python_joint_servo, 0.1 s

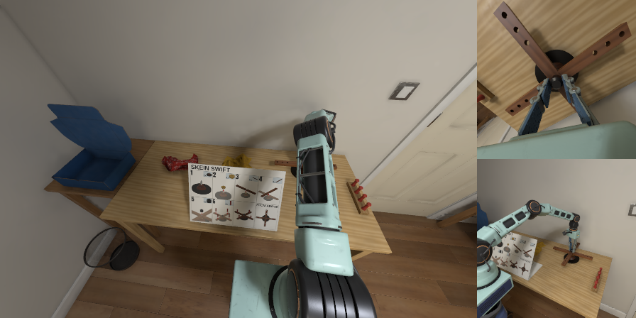R joints 1 73 -37 50 -142 -67 -10, 672 -181 103, -2 0 -100, 36 93 -1, 29. Torso joints 393. Base. Camera -1 144 780, 68 8 -72, 11 -99 0
arm.servo_j([0.020, 1.274, -0.644, 0.871, -2.477, -1.177, -0.172])
arm.gripper.move(0.029)
torso.move(0.393)
base.move(0.000, 0.000, 0.000)

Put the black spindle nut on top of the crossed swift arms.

arm.servo_j([-0.002, 1.296, -0.714, 0.871, -2.399, -1.195, 0.229])
arm.gripper.move(0.000)
